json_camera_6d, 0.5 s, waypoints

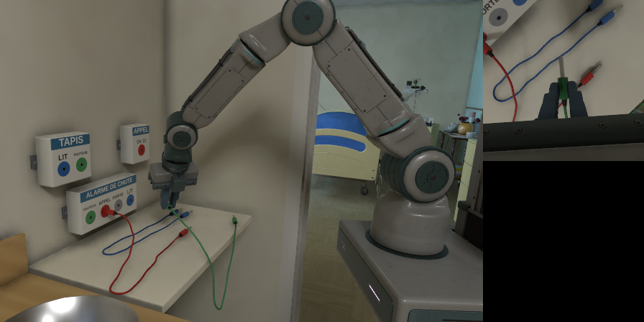R -190 110 912, -25 80 54, 86 -7 50, 13. Base. Camera 408, 5 -98 -20
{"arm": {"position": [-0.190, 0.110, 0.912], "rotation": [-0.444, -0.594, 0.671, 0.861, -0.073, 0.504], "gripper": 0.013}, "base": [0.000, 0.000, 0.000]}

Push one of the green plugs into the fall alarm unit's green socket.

{"arm": {"position": [-0.253, 0.117, 0.857], "rotation": [-0.703, -0.558, 0.442, 0.603, -0.138, 0.786], "gripper": 0.000}, "base": [0.000, 0.000, 0.000]}
